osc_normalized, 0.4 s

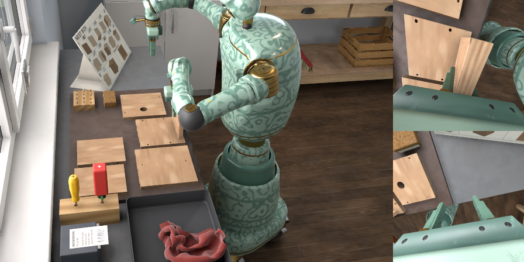R 423 -341 196, 1 2 -100, 0 -100 -2, 64. L 364 73 118, 0 0 -100, -100 -3 0, 18. Base. Camera 651 1644 1215, -18 -78 -59, -98 19 6

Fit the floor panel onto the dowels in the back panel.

[0.000, 0.000, 0.000, 0.000, 0.000, 0.000, -0.17, -0.004, 0.004, -0.029, 0.034, 0.003, 0.002, 1.00, 0.000, 0.000, 0.000]
